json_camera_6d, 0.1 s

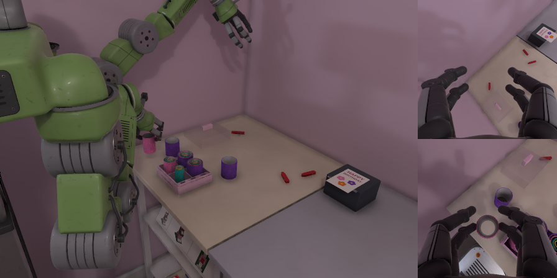R -210 -21 1139, 11 37 92, 98 9 -15, 39, tips 18 -27 146, 18 27 147, -18 28 147, -18 -29 147. L 131 -373 1177, 60 67 44, -14 63 -76, 73, tips 18 44 146, 18 -45 146, -18 -44 146, -18 44 146. Base. Camera 654, 1 -88 -47
{"right": {"position": [-0.210, -0.021, 1.139], "rotation": [0.137, -0.924, 0.358, 0.985, 0.088, -0.149], "gripper": 0.039, "thumb": [0.018, -0.027, 0.146], "index": [0.018, 0.027, 0.147], "middle": [-0.018, 0.028, 0.147], "ring": [-0.018, -0.029, 0.147]}, "left": {"position": [0.131, -0.373, 1.177], "rotation": [0.787, -0.399, -0.470, -0.137, 0.630, -0.764], "gripper": 0.073, "thumb": [0.018, 0.044, 0.146], "index": [0.018, -0.045, 0.146], "middle": [-0.018, -0.044, 0.146], "ring": [-0.018, 0.044, 0.146]}, "base": [0.000, 0.000, 0.000]}

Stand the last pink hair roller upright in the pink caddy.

{"right": {"position": [-0.188, -0.022, 1.116], "rotation": [0.137, -0.923, 0.361, 0.985, 0.087, -0.151], "gripper": 0.039, "thumb": [0.018, -0.027, 0.147], "index": [0.018, 0.027, 0.147], "middle": [-0.018, 0.026, 0.146], "ring": [-0.018, -0.026, 0.146]}, "left": {"position": [0.112, -0.348, 1.182], "rotation": [0.813, -0.479, -0.331, 0.034, 0.607, -0.794], "gripper": 0.073, "thumb": [0.018, 0.045, 0.146], "index": [0.018, -0.045, 0.147], "middle": [-0.018, -0.045, 0.146], "ring": [-0.018, 0.045, 0.146]}, "base": [0.000, 0.000, 0.000]}
